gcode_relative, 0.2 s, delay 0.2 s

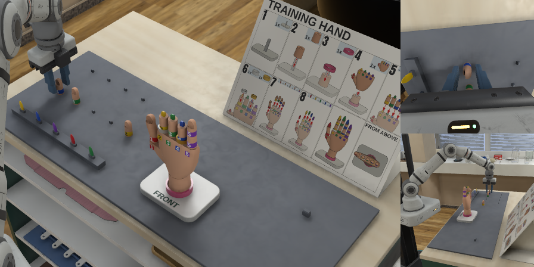R 466 512 916, 0 0 -100, 97 22 0, 33. Camera -10 -684 1906, 44 58 -68, 79 -61 0

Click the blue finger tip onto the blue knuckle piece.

G4 P0
